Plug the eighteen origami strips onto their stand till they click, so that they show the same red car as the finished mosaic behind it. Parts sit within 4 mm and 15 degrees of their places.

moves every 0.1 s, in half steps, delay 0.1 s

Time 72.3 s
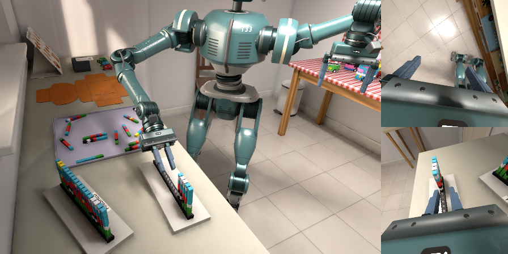C531 R487624401537555425412496453024e435573505 L618565430500600501405500531110e667514486

R396488572532496530500e458424542
R394494570534494530500
R390498568534494530500
R390502568532494528500
R388508566533494526500
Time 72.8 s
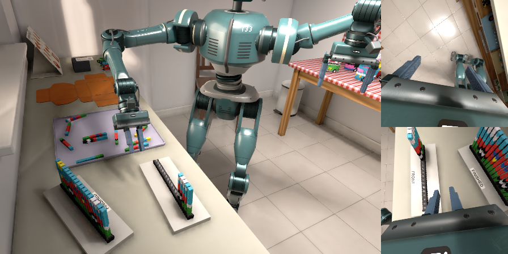C531 R457622421520583448416487447024e423555518 L618565430500600501405500531110e667514486

R384510564533494526500
R388512562533492524500
R386514562533492524500e495482510
R386518562533492524500
R388520560533492524500
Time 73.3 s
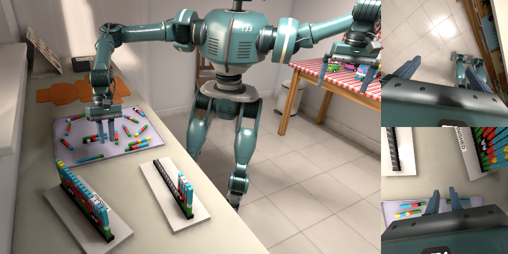C531 R427625437503597475423486437024e421551523 L618565430500600500405500531110e667513486

R390524560535492522500
R391526558537492522500
R395530556541492524500
R397536556543492524500
R407540551537492520500
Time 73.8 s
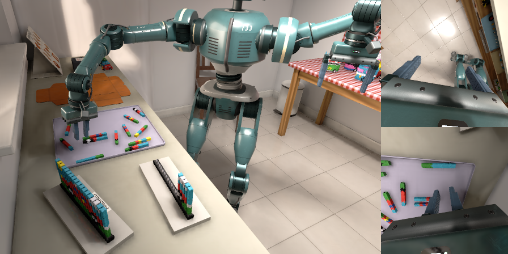C531 R398633452483598508431494428024e424553516 L618565430500600501405500531110e667514486

R417544545531492518500
R438542535519496511500
R461538522510498507500
R481526511
hold
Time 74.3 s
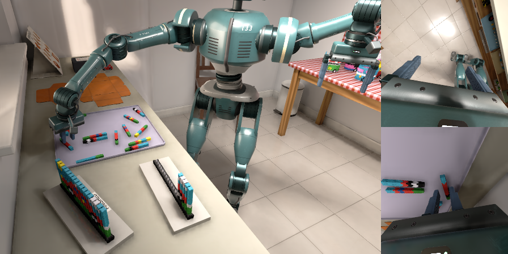C531 R384643460474594523434501425024e429561509 L618565430500600501405500531110e667514486

hold
R500500500
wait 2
R492518506498502498500
R485536509498506498500
R487536509
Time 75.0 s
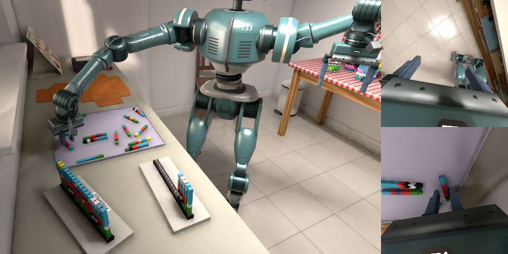C531 R382646462475594523432500426024e430564509 L618565430500600501405500531110e667514486

R494522504
R496512504
R498508502
hold
hold
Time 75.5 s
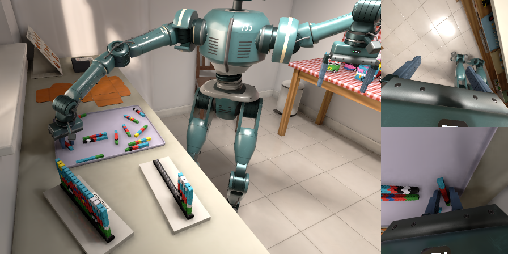C531 R381650462475594523432500427024e431566507 L618565430500600501405500531110e667514486

hold
R500500500500500500485
hold
hold
hold
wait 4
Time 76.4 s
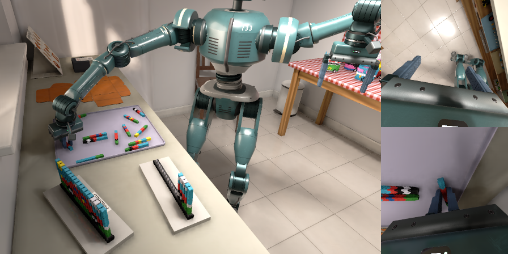C531 R381650462475594523432500427014e431566507 L618565430500600501405500531110e667514486

R502488498
R508466494500500500495
R523446483494502498500
R546436469482502491500
R567438456471504484500
R579446450461508480500
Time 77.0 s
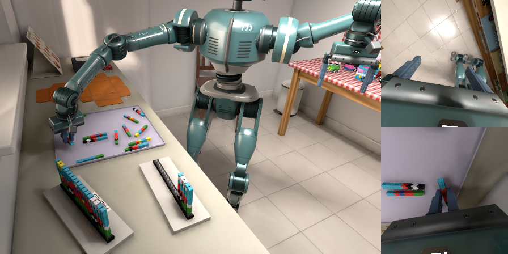C531 R388639457479597515431496427013e425556516 L618565430500600501405500531110e667514486

R585458449457510478500
R591464449457508476500
R597468449461508476500
R601472450463508476500
R605478450463506476500
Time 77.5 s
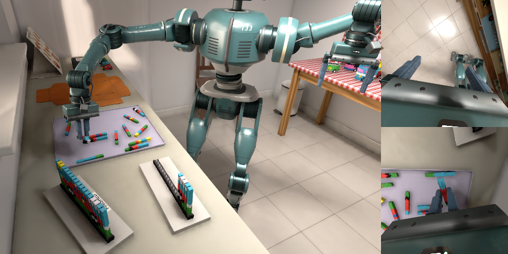C531 R412628444499598480424486437013e420553528 L618565430500600501405500531110e667514486

R607480452465506476500e495498518
R609482452467506476500
R609484452469506476500
R611488454469504476500
R613490454469504476500
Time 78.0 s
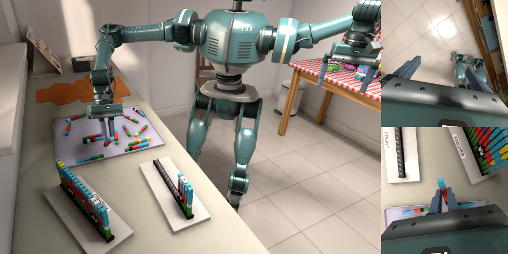C531 R440623432517586452417485445013e419555529 L618565430500600501405500531110e667514486

R613490456469504476500
R613492456469504476500
R611496458469504474500
R611498458468504472500
R609500458468502470500
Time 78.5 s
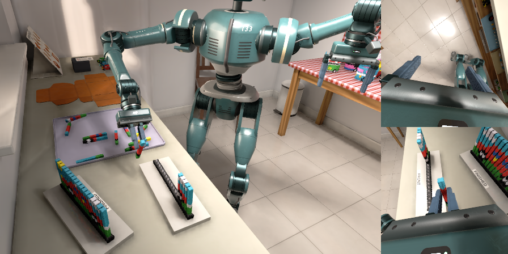C531 R470621420532564430413490452013e423565523 L618565430500600501405500531110e667514486

R609502456468502470500
R603506456471502474500
R593510455477502479500
R573512456485502487500e571590482
R550514463492500494500e559560479
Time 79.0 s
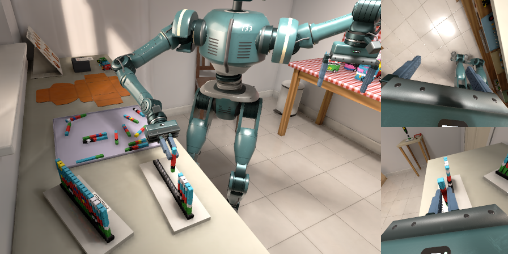C531 R497622409543536417411500454013e437591518 L618565430500600501405500531110e667514486

R527512475e535528482
R511506489500500500500e513508489
hold
hold
hold
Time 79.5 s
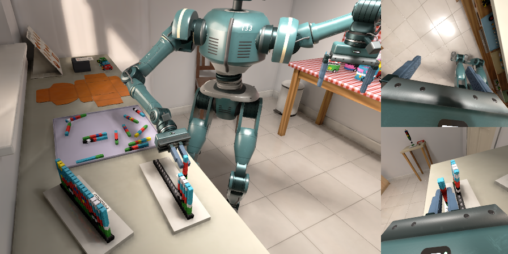C531 R502624405543534416411500454013e442595516 L618565430500600501405500531110e667514486

hold
R489502481
R476504463498500500500
R475502455
R480502461498500500500
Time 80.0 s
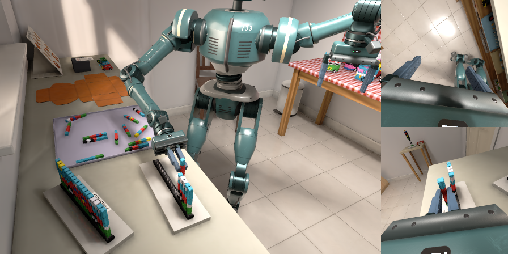C531 R499625400543533416411500454013e442592512 L618565430500600501405500531110e667514486

R488502467498500500500
R493504476498500500500
R499502482
R501502490
R502504494
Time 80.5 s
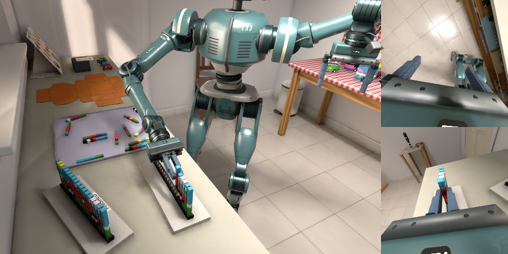C531 R497625393543532416411499454013e443585504 L618565430500600501405500531110e667514486

R500508498
R500512500
R500516500
R500518500
R500518500
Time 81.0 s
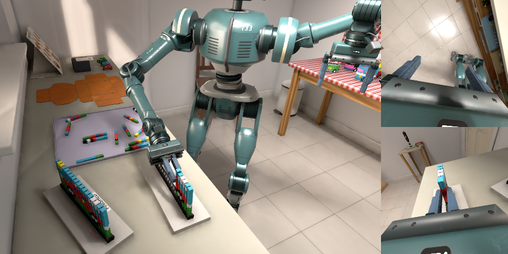C531 R497628392543532416411499454014e444586504 L618565430500600500405500531110e667514486

R500514500
hold
hold
R500506498500500500511
hold
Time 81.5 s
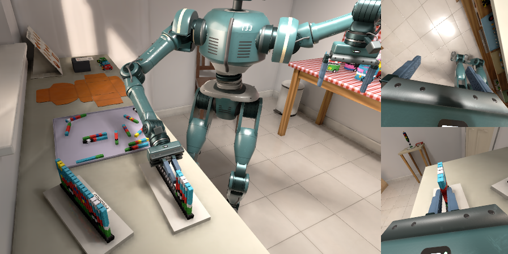C531 R497629393544532416411499454014e444586503 L618565430500600500405500531110e667514486

R500500498
R500494500
hold
R498496504
R487490521
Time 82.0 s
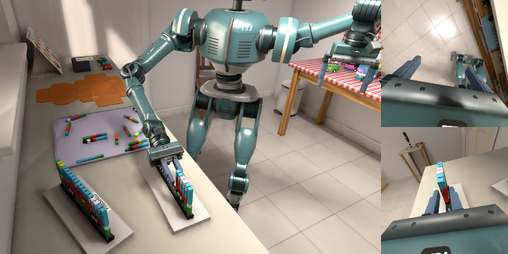C531 R497629393544532416411499454024e444587504 L618565430500600501405500531110e667514486

R474482543500500502500
R454478566501500512500
R439476581501498524500e438478579
R433482586504494540500e434454572
R433488582507490552494
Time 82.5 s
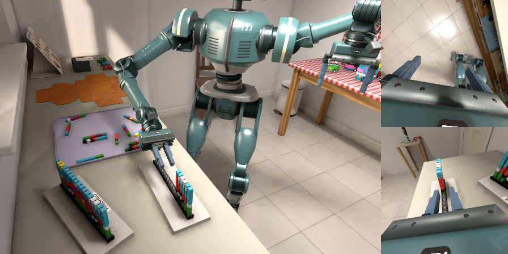C531 R485624409539539417413485453024e431583520 L618565430500600501405500531110e667514486

R433494580509488557500
R429498580511486557500
R425500582513484557500
R423502582515482555500
R425506580515480551500
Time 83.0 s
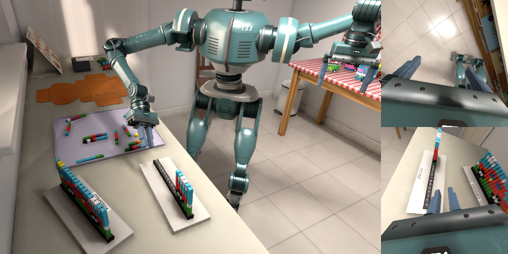C531 R466623430523563425437451440018e420566535 L618565430500600501405500531110e667514486

R423508582517478551500
R423508580519476549500
R421510580521476549500e491458554
R421514580523474547500
R424516576523472545500
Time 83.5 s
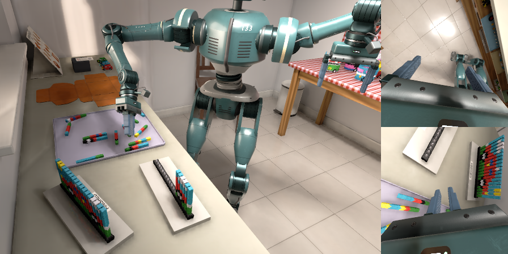C531 R447625449506579439472442423018e417556547 L618565430500600501405500531110e667514486

R424518576526470544500
R424520574528468542500
R426522570532468540500
R428524566534466540500
R430526562536464538500
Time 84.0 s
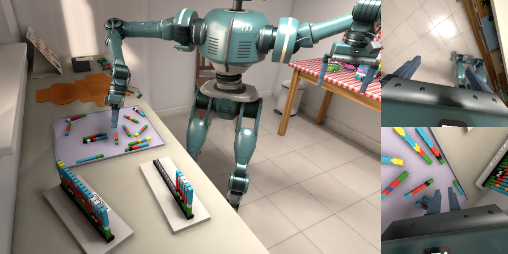C531 R426631470486591461520464409018e417552559 L618565430500600501405500531110e667514486

R433530558538462536500
R437536551536466532500
R444540543533472526500
R456540528521482515500
R469536514
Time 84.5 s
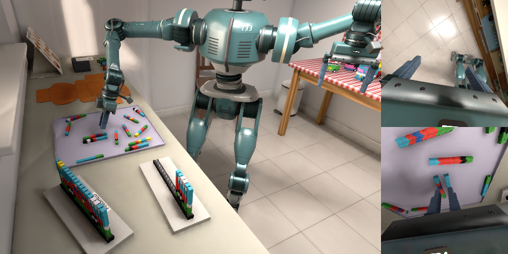C531 R410640482470594482549499413018e417553558 L618565430500600501405500531110e667514486

R486524505
R496508502500500500500
R500500498
hold
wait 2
R494516496
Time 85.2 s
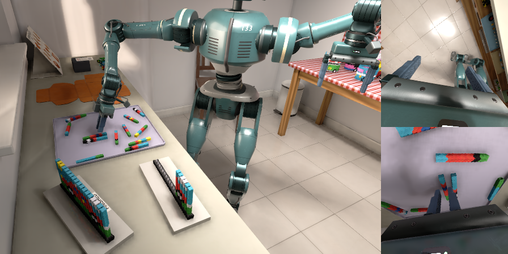C531 R408643483470594483550500413018e417554557 L618565430500600501405500531110e667514486

R486532493
R486534495e499506480
R492522496e499500484
R496512498
R498506498
